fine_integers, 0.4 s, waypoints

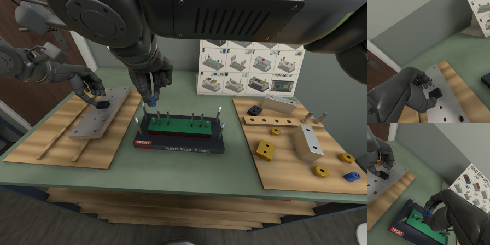R 500 52 138, 0 -1 -100, 99 -14 0, 9, tips 15 36 123, 24 59 125, 6 61 125, -10 43 56, -22 42 51. L 605 247 73, 8 -18 -98, -99 13 -10, 32, tips 15 -23 124, 21 -70 125, 4 -70 125, -12 -71 122, -27 -73 109. Base. Head -4 30. Camera 227 -4 336, 68 -7 -73, -7 -100 2
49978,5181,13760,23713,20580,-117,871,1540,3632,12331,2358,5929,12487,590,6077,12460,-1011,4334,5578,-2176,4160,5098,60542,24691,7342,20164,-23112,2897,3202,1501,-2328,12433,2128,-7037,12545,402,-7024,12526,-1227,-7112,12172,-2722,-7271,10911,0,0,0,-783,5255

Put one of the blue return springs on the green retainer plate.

50237,5964,9560,23750,20630,24,0,1550,4476,12044,2275,5524,12364,586,5569,12258,-1025,4364,5552,-2112,4078,5160,60542,24691,7342,20161,-23117,2889,3117,1503,-2348,12440,2128,-7054,12561,401,-7058,12544,-1231,-7131,12176,-2716,-7255,10910,-26,-48,-5,-764,5252
